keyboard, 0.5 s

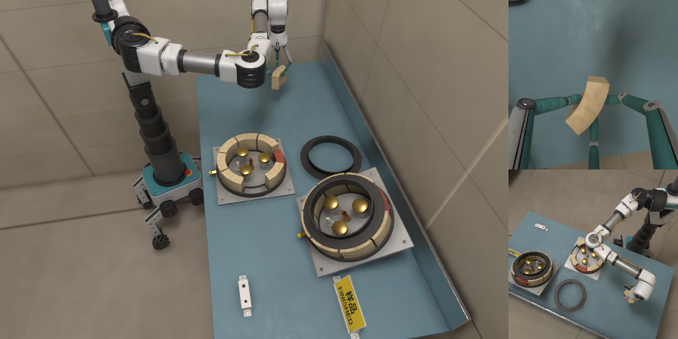R 69 912 1281, 1 100 1, -83 0 55, 36, tips 0 -27 199, 19 12 199, -20 13 199. Base. Camera 1086, -3 78 62, 100 4 0

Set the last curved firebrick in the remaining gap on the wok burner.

> a17 s91 e38 x15 index 1 0 0 middle -1 -1 0
